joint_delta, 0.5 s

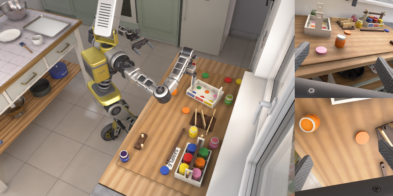R joints 95 86 -74 111 -82 109 6, 341 -420 228, 0 0 -100, 34 -94 0, 110. L joints 73 60 -91 128 -25 19 -84, 337 8 203, 3 -98 -17, -100 -3 0, 110. Torso joints 417. Base. Camera -477 -1258 1328, 36 57 -74, 82 -57 -4

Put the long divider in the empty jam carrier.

R500502500502500500500500 L500501500502499498500500 B535500499
